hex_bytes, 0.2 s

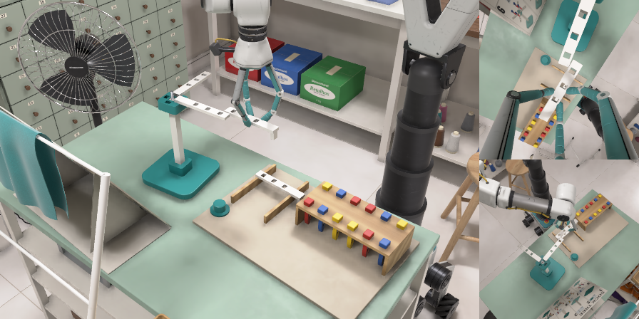R 16 657 1009, 0 100 -1, 65 1 76, 27, tips 0 -17 200, 17 12 200, -18 12 199. Base. Camera 907, -2 61 79, 100 2 0

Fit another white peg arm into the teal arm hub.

A3679567C8218087ABEDA800800800800800800800800800800800800
